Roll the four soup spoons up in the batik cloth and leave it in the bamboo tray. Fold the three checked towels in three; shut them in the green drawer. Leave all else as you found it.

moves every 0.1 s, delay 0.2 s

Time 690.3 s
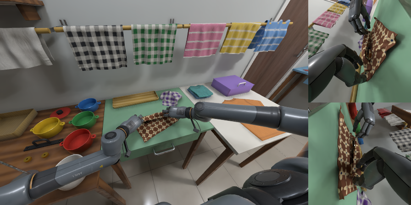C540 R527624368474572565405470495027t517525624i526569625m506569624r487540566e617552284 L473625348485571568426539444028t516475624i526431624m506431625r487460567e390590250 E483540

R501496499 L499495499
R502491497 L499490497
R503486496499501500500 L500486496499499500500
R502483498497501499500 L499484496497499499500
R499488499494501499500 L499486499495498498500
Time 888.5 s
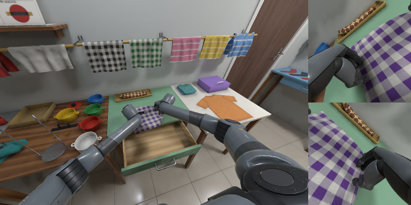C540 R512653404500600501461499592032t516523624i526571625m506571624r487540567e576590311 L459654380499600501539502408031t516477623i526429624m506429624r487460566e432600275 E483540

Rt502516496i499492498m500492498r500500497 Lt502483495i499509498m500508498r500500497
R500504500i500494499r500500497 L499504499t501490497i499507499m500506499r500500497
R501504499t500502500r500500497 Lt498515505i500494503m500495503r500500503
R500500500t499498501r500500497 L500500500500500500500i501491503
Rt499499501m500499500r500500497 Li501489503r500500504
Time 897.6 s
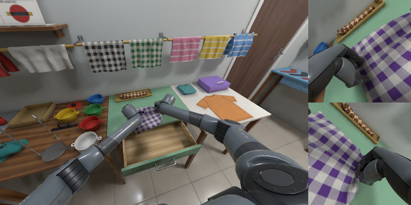C540 R512653404500600502461498592000t518542621i524557624m506554622r486543557e576591310 L459654380500600500538500408032t517477624i526428625m506429624r487460566e432600275 E483540

L500506497t502481494i499510498m500509497r500500497
L500505498t501487496i499508498m500507498r500500497
L500505498i500506499m500505499r500500497
L500505498t500496499i500505499m500504500r500500497
L500506497t500494498i499507499m500505500
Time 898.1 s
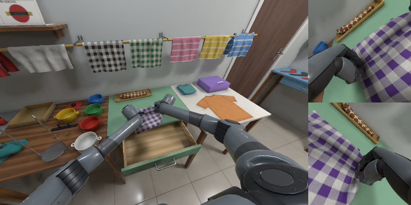C540 R512653404500600502461498592000t518542621i524557624m506554622r486543557e576591310 L460654379500600499538499408000t519455618i525439622m506441621r487460561e432601274 E483540

L500507497t500495499i500506499m500504500r500499498
Lt500498500i500505500m500502500r500499498
L500507498t499501501i500503500m500501500
Lt499503502i500502500m500500501r500499499
Lt499504502i500501500m500499501
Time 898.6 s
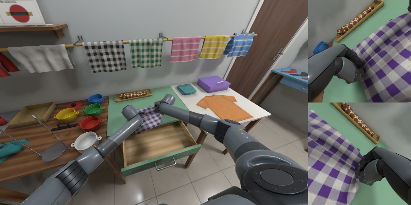C540 R512653404500600502461498592000t518542621i524557624m506554622r486543557e576591310 L460654378500600500538500408000t518457620i525440623m506443622r487459558e432602274 E483540

Lt499504502i500500501r500499500
Lt499504501i500499501m500498501r500500502
Lm500498502r500501503
Lt500503501r500501504
Lt500503501r500501503
Lt500502501r500500503
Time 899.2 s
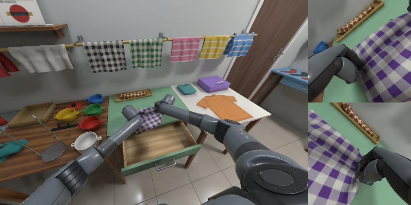C540 R512653404500600502461498592000t518542621i524557624m506554622r486543557e576591310 L460654378500600500538500408004t517462622i525441624m506443623r487459560e432602274 E483540

L499507499t500495499i500502500m500501500
L499506499t501486495i499506498m500505498r500500499
Lt503479491i499511496m500509496r500500497
L500505499t503481492
Lr500500497
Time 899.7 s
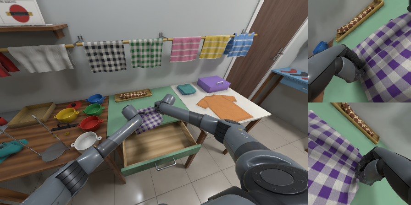C540 R512653404500600502461498592000t518542621i524557624m506554622r486543557e576591310 L460654378500600499538499408000t517459621i524443623m506445622r487459562e432602273 E483540

Lm500507497r500499497
Li499511497m500508497
Lt503481492
Li499511496r500499499
Lt503480491i499511496m500509496
hold
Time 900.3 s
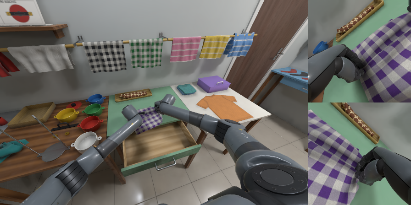C540 R512653404500600502461498592000t518542621i524557624m506554622r486543557e576591310 L460654378500600499538499408000t517459622i524443624m506446623r486458557e432602273 E483540

hold
R500502500 L500503499t503479491i499512496
R500499500 L500500499
R500494500 L500495500
R501489500 L500490500i499512495m500509495
R501486499 L500487500t503478490
R500486499 L500487500
R500487499 L500487500
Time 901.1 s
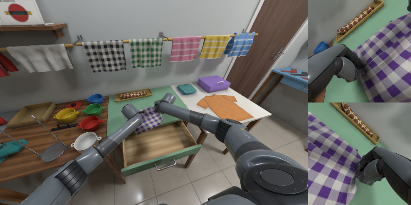C540 R512651403500600501461499592000t518542621i524557624m506554622r486543557e577590310 L460652377500600498538498408000t517459622i524444624m506446623r486457557e431601273 E483540

R500488498 L500488500
R501489498 L500489501
R501490498 L500490501
R501493498 L500492500e496495503
R500495498 L499495500e494495503
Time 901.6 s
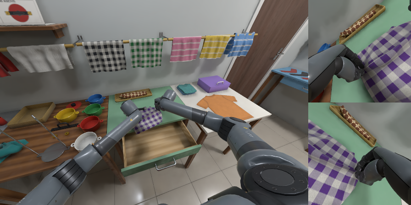C540 R513644402500600501461499592000t518543621i524557624m506554622r486543557e580587310 L460645377500600498538498408000t517459622i524444624m506446623r486457557e430600274 E483540

Le497497502
hold
hold
hold
hold
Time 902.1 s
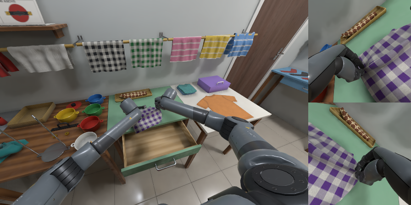C540 R513642402500600501461499592000t518543621i524557624m506554622r486543557e581587310 L460643378500600498538498408000t517459622i524444624m506446623r486457557e429599275 E483540

hold
L500499499
hold
L500500499
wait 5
R501493500 L500493499
R501485499 L500485499501500500500
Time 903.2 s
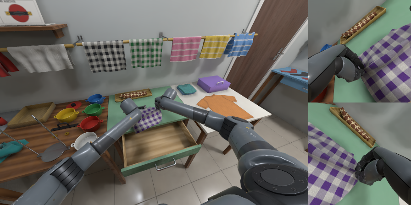C540 R513642402500600501461499592000t518543621i524557624m506554622r486543557e581587310 L460643377500600498538498408000t517459622i524444624m506446623r486457557e429599274 E483540

R501476498t502518492 L500477498
R502471496 L500472497502500501500
R503469495m500493497 L500469496
R503469495501500500500t502519492i499488496 L501469496501500501500
R503470495 L502469496501501501500e494493503
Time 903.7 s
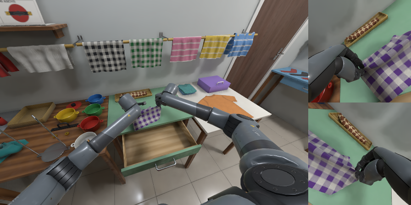C540 R514631401500600501461499592000t518543621i524557624m506554622r486543557e584584310 L460632377500600501538501408000t517459622i524444624m506446623r486457557e427598275 E483540

R504470494501501500500e510486500 L502470495501501501500e493492504
R504470492501502500500i499487495m500492496e511485499 L502470494501501500500
R504470491t502520491 L503470494502501500500
R505470491501501500500 L504471493502502501500
R505470490502501500500 L504472492
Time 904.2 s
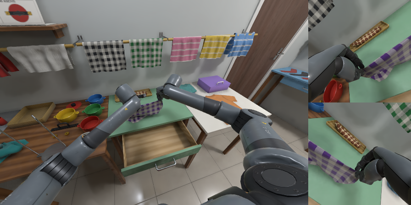C540 R515615397499600503463497593000t518543622i524557624m506554623r486543557e589577310 L461616374499600504537504407000t517459622i524444624m506446623r486457557e424594276 E483540

R506472488501502500500 L505472491500501500500
R507473486501502500500 L505472490501502500500
R507473485 L506473488501502501500
R508475483501501501500 L506475486501501501500
R509478480501502501500 L507478483501502501500
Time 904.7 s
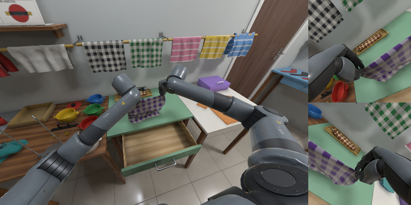C540 R518599391499600506466493594000t518543622i524558624m506554623r486543557e595571308 L464600369498600506534507406000t517459622i524444624m506446623r486457557e423592278 E483540

R510483477501502500500 L508483480501502501500
R510491473501502500500 L509491477501502500500
R510498471e521487481 L509498474e495508493
R511501470500501500500 L509502473500501501500
R510502470500501500500 L509502473500501501500
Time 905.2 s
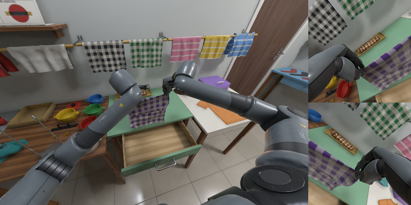C540 R523591379498600509469491595000t518543622i524558624m506554623r486543557e604566301 L468592359498600509531509405000t517459622i524444624m506446623r486457557e422592277 E483540

R510503471500501500500 L509503472500501500500
R510505471500501501500 L508505472500501500500
R509510472e515478475 L507510473
R508515475e512477477 L507515475
R507517479e508480481 L506518479500500500500
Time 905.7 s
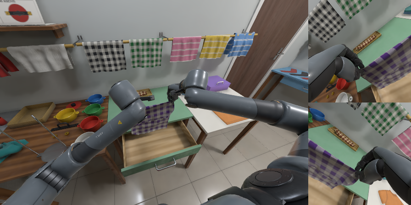C540 R528592363497599510471489595000t518543622i524558624m506554623r486543557e614557288 L473593344497599510529511405000t517459622i524443624m506446623r486457557e421598272 E483540

R505518483e505486486 L505518484
R503514488e503490491 L504514488
R502510492 L502510492
R502505496 L501505496
hold
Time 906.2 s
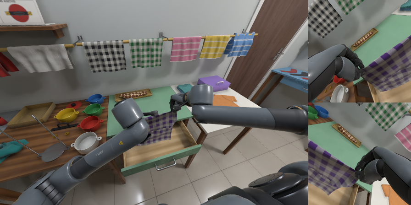C540 R531601353497599510471489595000t518543622i524558624m506554623r486543557e618547279 L476602335497599510529511405000t517459622i524443624m506446623r486457557e419604266 E483540

hold
hold
hold
hold
hold
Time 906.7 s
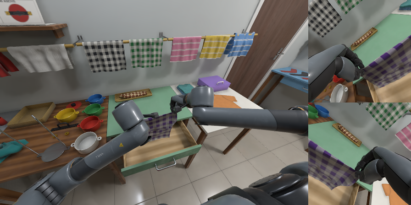C540 R531601353497599510471490595000t518543622i524558624m506554623r486543557e619546278 L476602334497599510529511405000t517459622i524443624m506447623r486457557e419604265 E483540

hold
hold
hold
hold
hold
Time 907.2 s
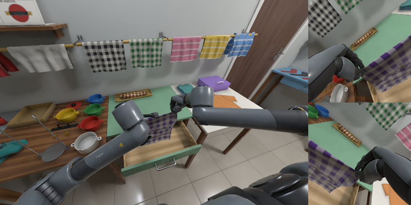C540 R531601353497599510471490595000t518543622i524558624m506554623r486543557e619546278 L476602334497599510529510405000t517459622i524443624m506447623r486457557e419604265 E483540

hold
hold
hold
hold
hold
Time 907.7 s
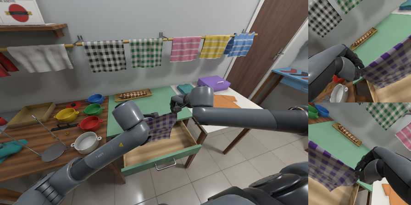C540 R531601353497599510471490595000t518543622i524558624m506554623r486543557e619546278 L476602334497599510529511405000t517458622i524443624m506447623r486457557e419604265 E483540

hold
hold
hold
hold
hold
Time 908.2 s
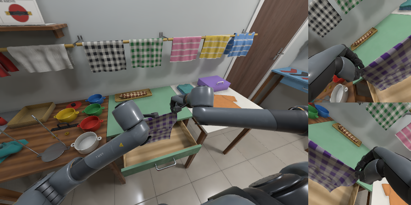C540 R531601353497599510471490595000t518543622i524558624m506554623r486543557e619546278 L476602334497599510529511405000t517458622i524443624m506447623r486457557e419604265 E483540

hold
hold
hold
hold
hold
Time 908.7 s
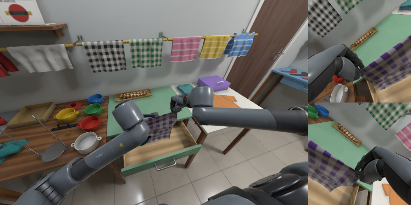C540 R531601353497599510471490595000t518543622i524558624m506554623r486543557e619546278 L476602334497599510529511405000t517458622i524443624m506447623r486457557e419604265 E483540

hold
hold
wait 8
R500502499 L500502499
R500504498 L501505498
R501507497 L501508497
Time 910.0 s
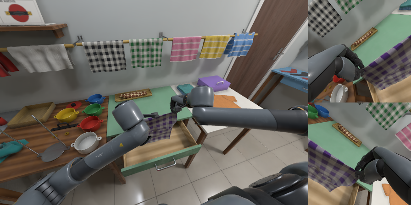C540 R531601353497599510471489595000t518543622i524558624m506554623r486543557e619546278 L476603334497599510529511405000t517458622i524443624m506447623r486457557e419604265 E483540

R501509496 L501509496
R501510495e501519498 L501510495
R501509496e504533497 L501510495
R502509497e501541496 L502510496
R503509497500501500500e500542493 L502510496
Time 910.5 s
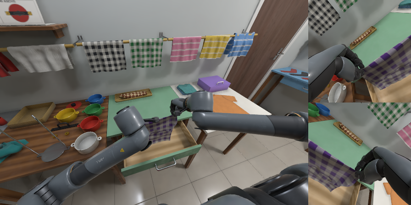C540 R532606351497599510471490595000t518543622i524558624m506554623r486543557e619550277 L476607332497599510529511405000t517458622i524443624m506447623r486457557e419606263 E483540

R502507497e499533493 L501508497
R501504498e498519496 L500504498
Re499509498 L500502499
hold
hold
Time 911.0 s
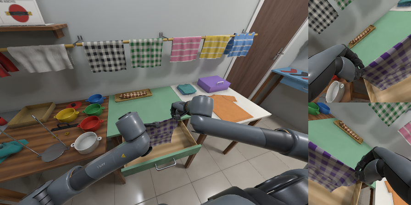C540 R532610349497600509471490595000t518543622i524558624m506554623r486543557e620568274 L477611331497599510529511405000t517458622i524443624m506447623r486457557e418608260 E483540

hold
hold
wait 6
R500499500
R500494500e500494500 L500495500e498494501
R500487500e500486500 L500487500e498486501
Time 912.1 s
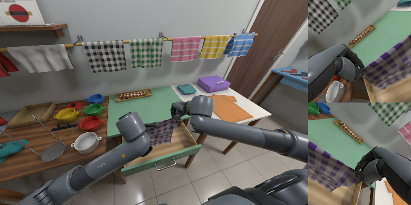C540 R532610349497600510471490595000t518543622i524558624m506554623r486543557e619569274 L477611331497599510529511405000t517458622i524443624m506447623r486457557e418608260 E483540

R500479499e500480500 L499479499e500480500
R500474499e499485499 L499474499e501478501
R500473499e497491499 L500473499e501477502
R500476500e498485500 L500475500e500477501
R500478500e500477500 L500478500e499478500
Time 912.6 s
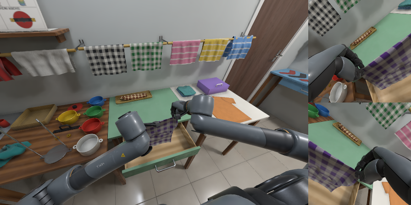C540 R532609349497600510471490595000t518543622i524558624m506554623r486543557e619570274 L477610331497599510529511405000t517458622i524443624m506447623r486457557e418607261 E483540

R500481500e502467501 L500481500e499478499
R500486500e502469500 L500486500e498481497
Re501484500
R500499500
hold
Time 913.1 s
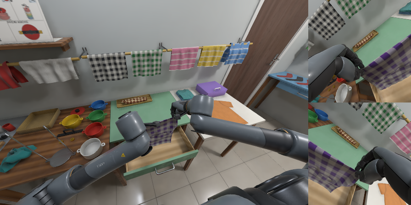C540 R532610349497600510471490595000t518543622i524558624m506554623r486543557e619569274 L477611331497599510529511405000t517458622i524443624m506447623r486457557e418607261 E483540

R500499500
hold
hold
R499499503 L498499503
R497499508 L497499509
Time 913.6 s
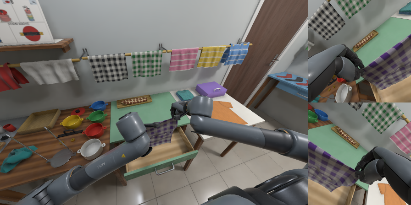C540 R532610349497600509471490595000t518543622i524558624m506554623r486543557e619569274 L477612331497599510529510405000t517458622i524443624m506447623r486457557e418607260 E483540

R495500514 L496499515
R494501518 L495500518
R493500519 L495500520
R493500517 L495499519
R495500512 L496499513
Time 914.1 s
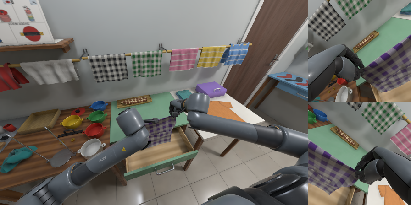C540 R530610354498600509471490595000t518543622i524558624m506554623r486543557e617571279 L475611336497599510529510405000t517458622i524443624m506447623r486457557e418606262 E483540

R497499508 L498499508
hold
L500499501
R500500500
hold
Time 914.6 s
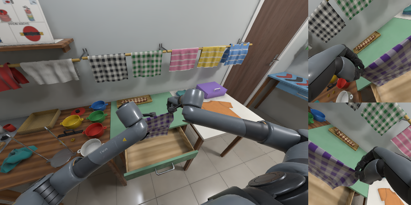C540 R528610361498600509471490595000t518543622i524558624m506554623r486543557e614574284 L474611343497599510529510405000t517458622i524443624m506447623r486457557e418604264 E483540

hold
R497500508 L498500508
R494500518 L494500518
R496500510 L497500510
R503500490 L503500490
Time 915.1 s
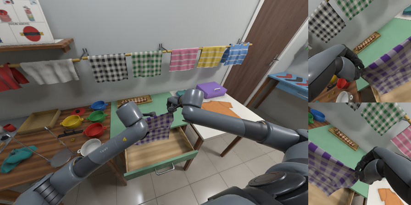C540 R528610362497600510471490595000t518543622i524558624m506554623r486543557e613574285 L473611344497599510529511405000t517458622i524443624m506447623r486457557e418604265 E483540

R508499474 L507499474e497506493
R509497470 L508498469e496506492
R502498493 L502499493
R492501527 L492500527
R490503531 L491502532
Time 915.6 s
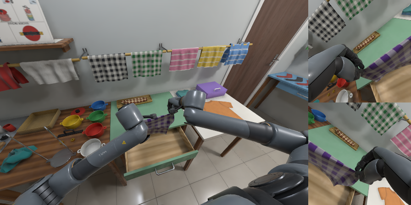C540 R529610357497599510471490595000t518543622i524558624m506554623r486543557e616572282 L475611339497599510529511405000t517458622i524443624m506447623r486457557e417605264 E483540

R496502511 L497502512
R506499481 L505499482
R512496461 L511496461
R506497481 L505497480
R493500521 L494500521e498492508
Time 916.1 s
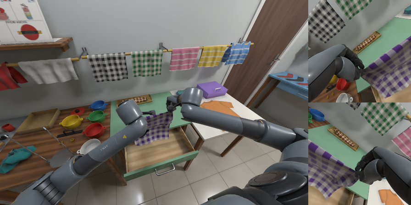C540 R528611360498600509471491595000t518543622i524558624m506554623r486543557e614573282 L474611343497600509529510405000t517458622i524443624m506447623r486457557e419604263 E483540

R488503537 L489503537
R492504525 L492504525
R503500492 L502500492
R512496461e518482476 L511496462
R509495469 L509496470
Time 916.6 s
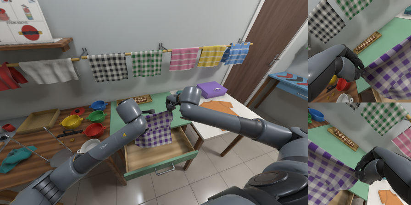C541 R527611364498600509471491595000t518543622i524558624m506554623r486543557e612575285 L473612346497600509529510405000t517458622i524443624m506447623r486457557e419603264 E483540

R498498502 L499499502
R493503520 L494503520
L495504516
R499501503
hold
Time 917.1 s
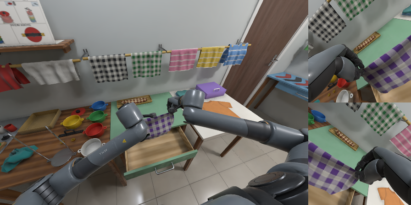C540 R528610360497599510471490595000t518543622i524558624m506554623r486543557e614572285 L474611343497599510529511405000t517458622i524443624m506447623r486457557e418604265 E483540

hold
hold
hold
hold
hold
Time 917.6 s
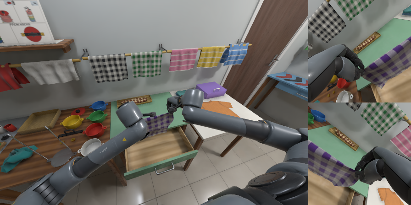C540 R528610361497599510471490595000t518543622i524558624m506554623r486543557e614573285 L474611343497599510529511405000t517458622i524443624m506447623r486457557e418604265 E483540

hold
hold
hold
hold
hold
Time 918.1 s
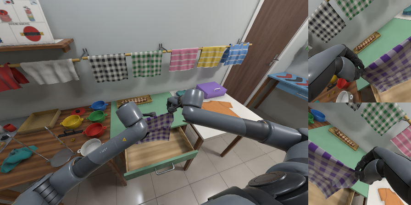C540 R528610361497599510471490595000t518543622i524558624m506554623r486543557e614573285 L474611343497599510529511405000t517458622i524443624m506447623r486457557e418604265 E483540

hold
hold
hold
hold
hold
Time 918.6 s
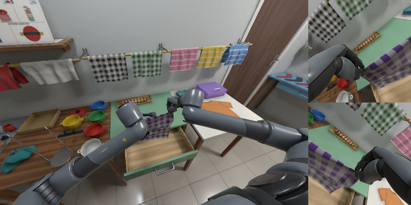C540 R528610361497600510471490595000t518543622i524558624m506554623r486543557e614573284 L474611343497599510529511405000t517458622i524443624m506447623r486457557e418604265 E483540

hold
hold
hold
hold
hold
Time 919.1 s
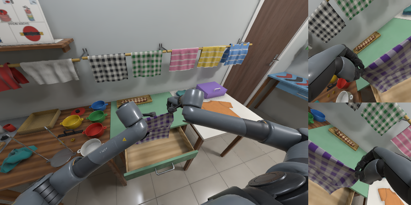C540 R528610361497600510471490595000t518543622i524558624m506554623r486543557e614573284 L474611343497599510529511405000t517458622i524443624m506447623r486457557e418604264 E483540

hold
hold
R501502497 L501502497
R502505494 L501505494
R503508491 L502508491499500500500
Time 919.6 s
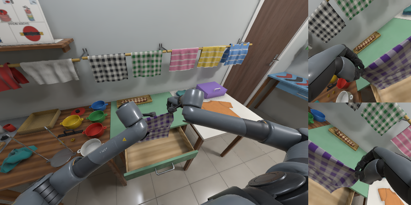C540 R528610361497600510471490595000t518543622i524558624m506554623r486543557e614573284 L474611343497599510529511405000t517458622i524443624m506447623r486457557e418604264 E483540

R504510489499500500500 L503510489
R504511489 L503512488
R504511489499500500500 L503512488499500500500
R504511488 L503512488
R504512488499500499500 L503512488499500499500
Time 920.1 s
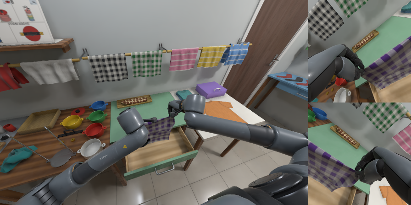C540 R530615356497600509471491595000t518543622i524558624m506554623r486543557e616573280 L475616338497600509529510405000t517458622i524443624m506447623r486457557e418607261 E483540

R504512489 L503512489499500499500
R503512489499500500500 L503512489
R503512489499500500500 L503513489499500500500
R503512489e503498493 L503513489499500500500e496503493
R503512490499500500500 L503512489
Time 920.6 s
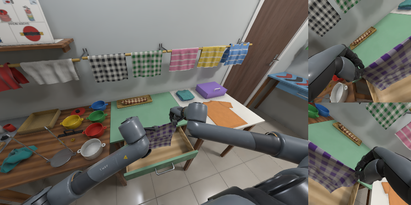C540 R532622350498600507471492595000t518543622i524558624m506554623r486543557e618573275 L477622332498600508529508405000t517458622i524443624m506447623r486457557e417610256 E483540

R504513490 L502512490499500500500
R503513490499500500500 L502513490
R503513490m500492496 L503513490499500500500
R503512491 L503513491
R503510492 L502511492
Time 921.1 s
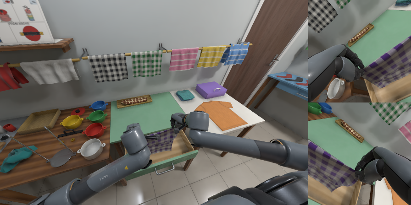C540 R534628344498600506471494595000t518543622i524558624m506554623r486543557e620573271 L478629326498600506529507404000t517458622i524443624m506447623r486457557e416612252 E483540

R502508494499500499500 L501508494
R501506496 L501506496499500499500
L501503498
hold
hold
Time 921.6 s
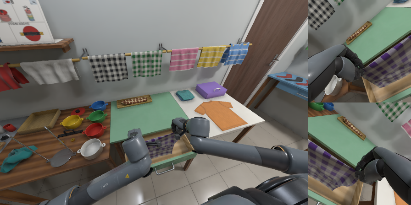C540 R535634340499600505471495595000t518543622i524558624m506554623r486543557e620575268 L480634322498600505529505404000t517458622i524443624m506447623r486457557e416614248 E483540

hold
hold
hold
R500502501 L499503501
R499505503 L499505503
